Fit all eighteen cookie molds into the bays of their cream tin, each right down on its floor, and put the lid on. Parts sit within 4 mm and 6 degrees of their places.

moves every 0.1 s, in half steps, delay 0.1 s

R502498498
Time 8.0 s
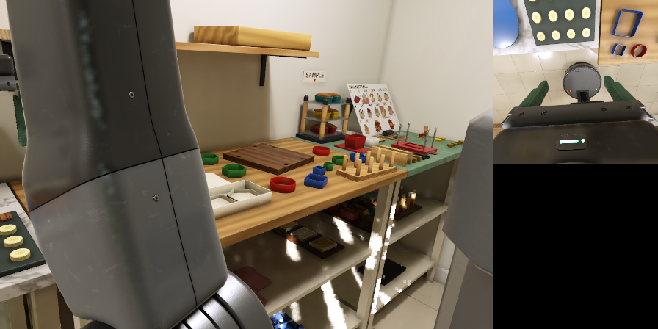C517 R406537373500600500574500568110e469447313

B501498500
B504491500
B509482500
R503500505 B514473500
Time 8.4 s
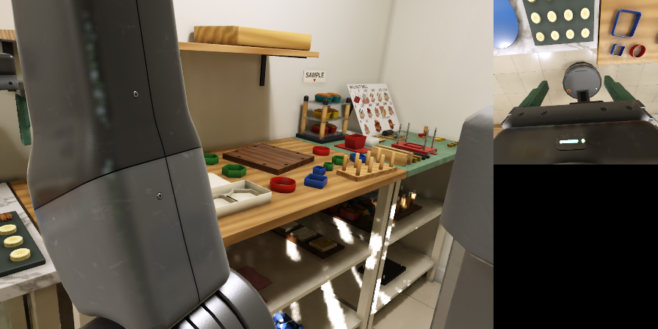C517 R407537375500600500574500568110e469447314

B518466499
B521459499
B524452499
B527447500
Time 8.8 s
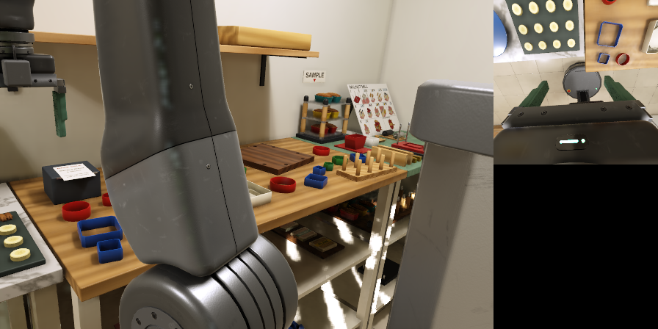C517 R413537392500600500574500567110e475447330

B529443500
B530441499
B531439499
B531439499
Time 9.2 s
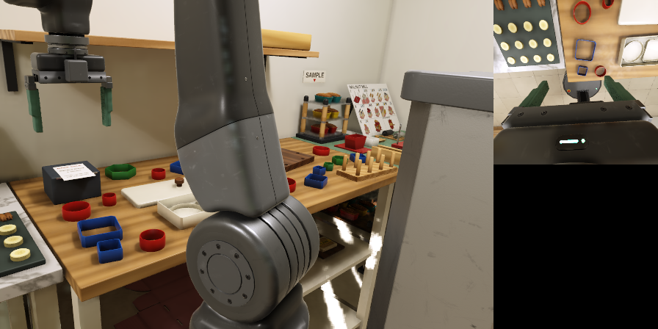C517 R423537419500600500574500567110e485447355

B530440499
B529442499
B528446500
B525451500
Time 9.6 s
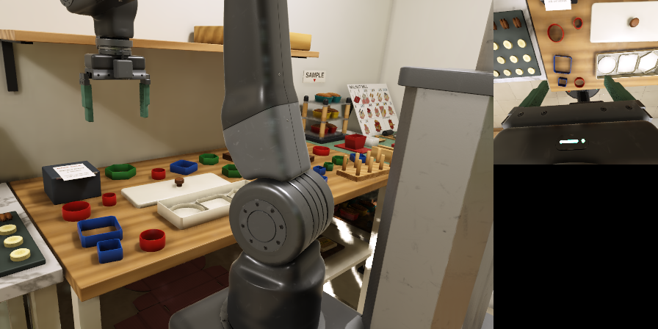C517 R434537447500600500574500567110e495447383

B522456499
B519463499
B515471500
B511479500
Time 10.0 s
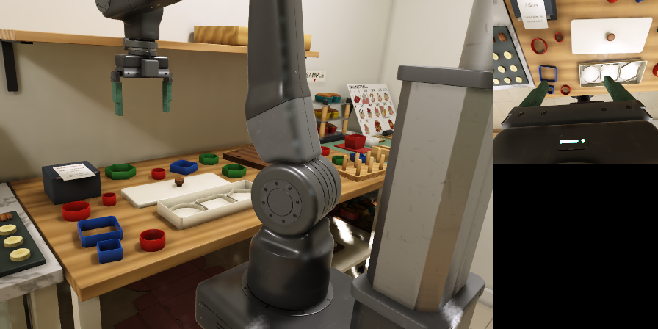C517 R442537466500600500574500567110e503447403

B506487500
hold
hold
hold
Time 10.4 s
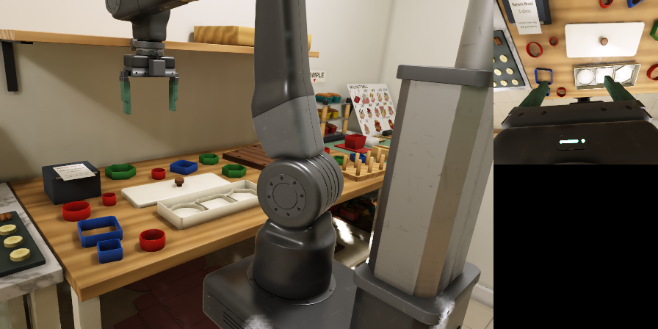C517 R444537470500600500574500567110e506447410

hold
hold
hold
hold
R488524500500500500460
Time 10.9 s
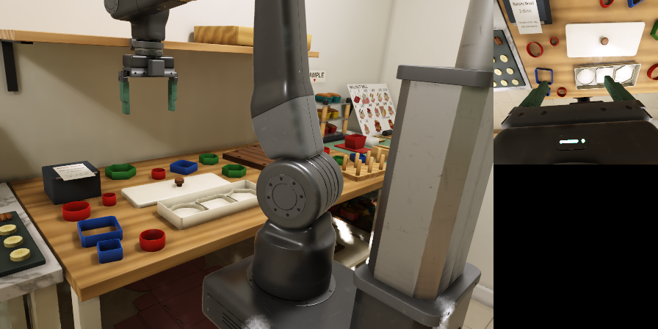C517 R443537470500600500574500567110e505447409

R472550498500500500460
R460572498500500500460
R453582499
R449588498500502500460
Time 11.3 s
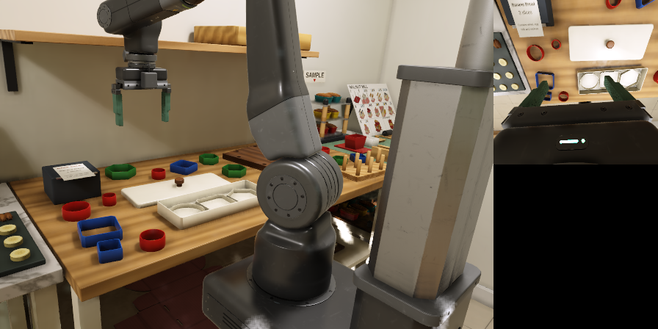C517 R438546470500600500574500567109e499449413

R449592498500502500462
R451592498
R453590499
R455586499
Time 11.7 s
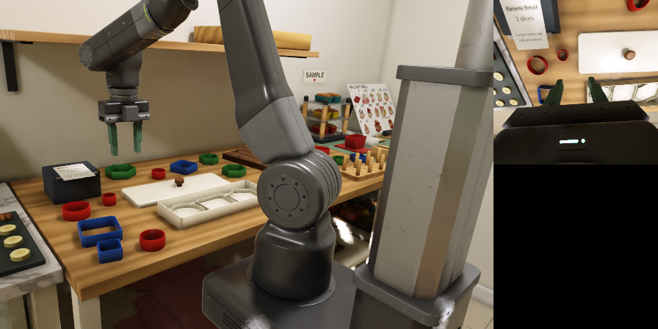C517 R426567470501600500575499566049e483456420

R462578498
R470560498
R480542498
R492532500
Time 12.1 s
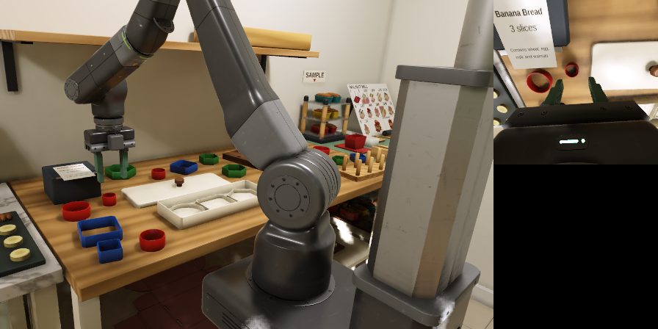C517 R418584470501600500575499566049e470464424

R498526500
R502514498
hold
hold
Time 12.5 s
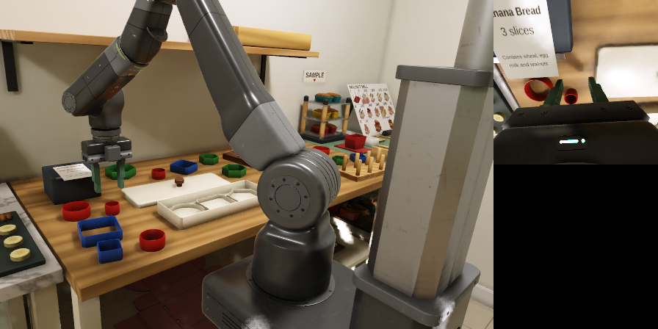C517 R416590470501600500575500566049e467467426

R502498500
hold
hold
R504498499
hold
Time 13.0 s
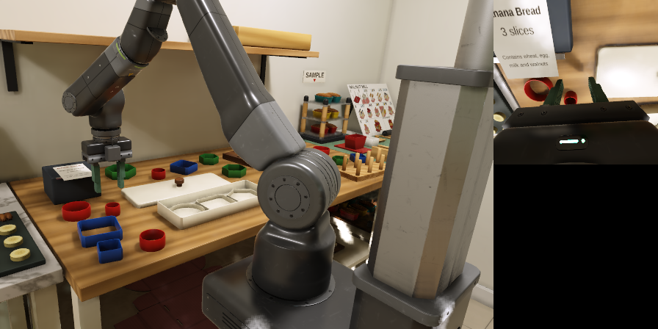C517 R416589470501600500575500566049e467467426

hold
hold
R512492480
R521486459
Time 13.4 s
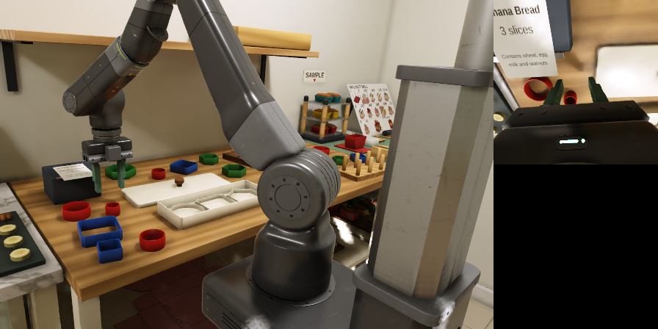C517 R417589470501600500575500566049e467467426

R527484446
R527488446
R524494454
R519500465
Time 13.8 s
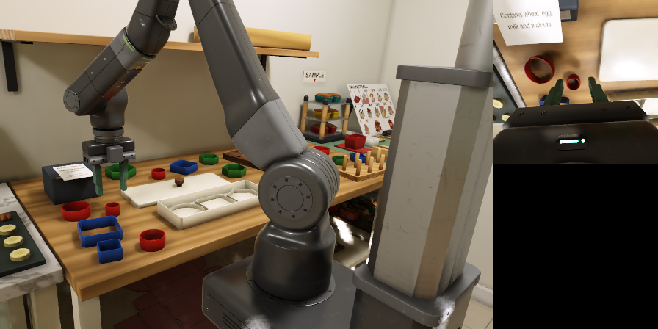C517 R422587459500600500575500566049e472462420

R510508480
R506516493
hold
R502504500
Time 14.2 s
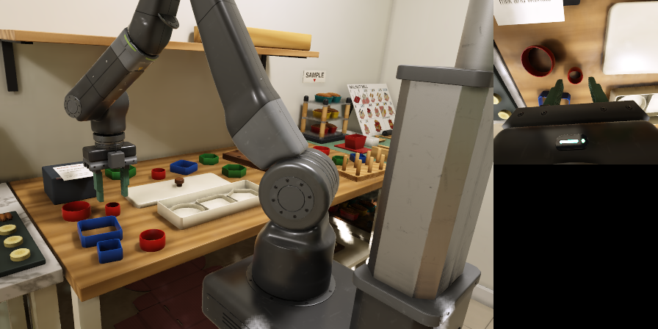C517 R424589455501600500575500566049e472461417

hold
hold
R500516500
R498532502
R500532500
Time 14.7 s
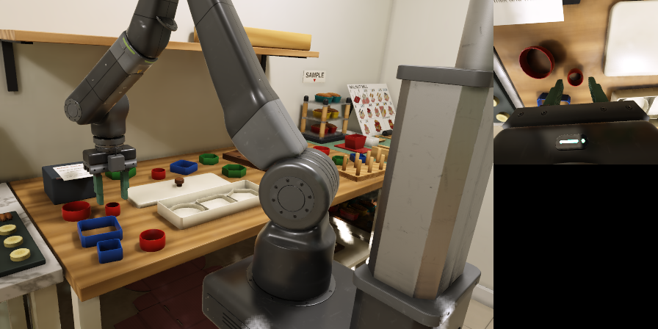C517 R423592455501600500575500566049e471462418

R502520500
R502508498
hold
hold
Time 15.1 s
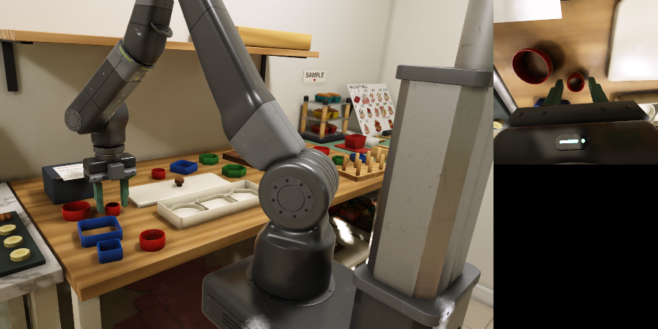C517 R423596455501600500575500566049e468464419

hold
R502498500500502502481
hold
R504498499500500500500
hold
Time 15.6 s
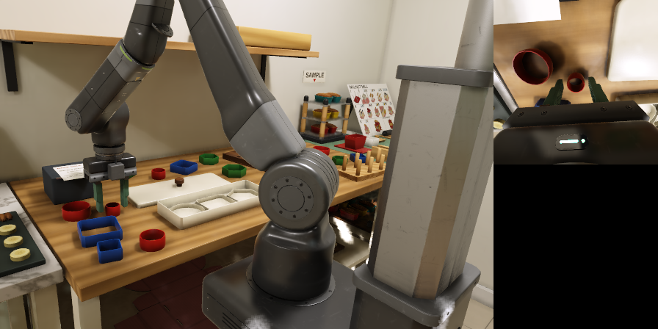C517 R423596455500600500575500566049e468464419

hold
hold
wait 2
R502474500
R504450501
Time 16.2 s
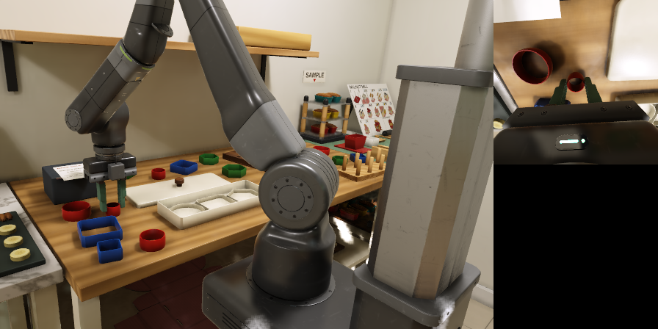C517 R423595455500600500575500566035e468464419

R524448501
R546460503
R568464506
R582466507
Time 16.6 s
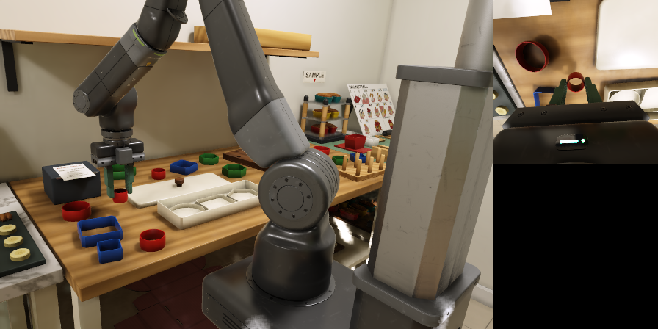C517 R429585456500600500575500566035e476459417

R593470507
R597476506
R597482506
R593488507
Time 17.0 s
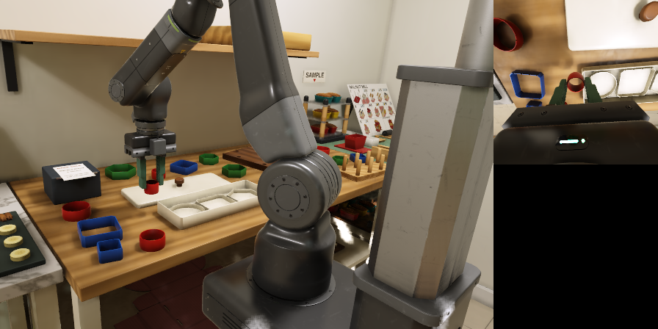C517 R449580457500600500575501566035e491452415

R580496506
R568504506
R550508504
R534510503
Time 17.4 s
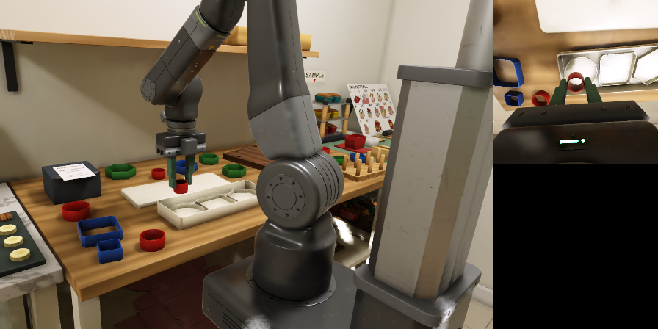C517 R466579458500600499575500566035e501448413

R516516501
R506522499
R500520500
R500514500
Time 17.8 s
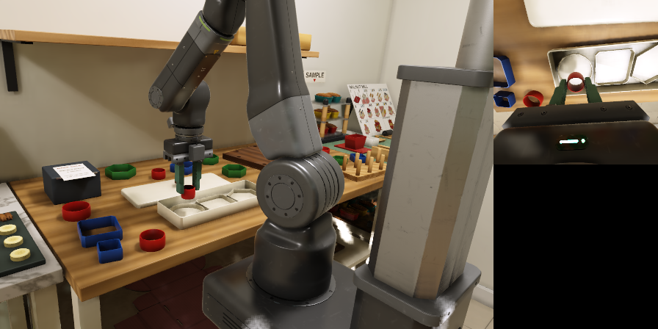C517 R469583458500600500575500566035e500449415

R500508498
hold
hold
hold
R500508500
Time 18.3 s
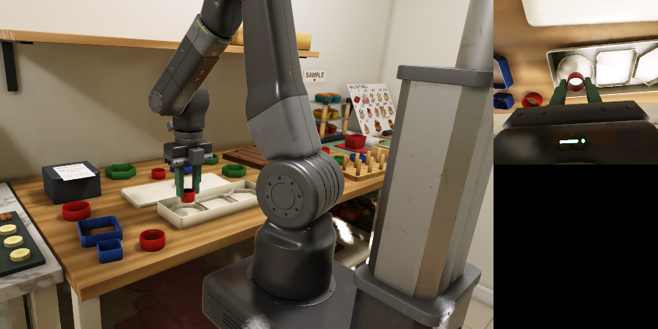C517 R469585458500600500575500566035e499450416

R498520498
R498534498
R500540498
R502536500
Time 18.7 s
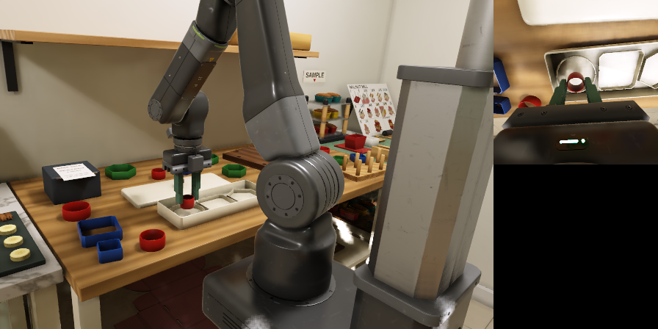C517 R468590458500600500575500566035e495451419

R502524500
R500512500
hold
hold
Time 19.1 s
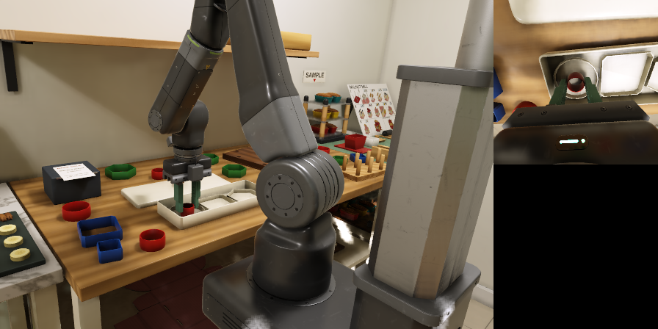C517 R468595458500600500575500566035e490454422

hold
hold
R500500498
hold
hold
R500500498502500500524
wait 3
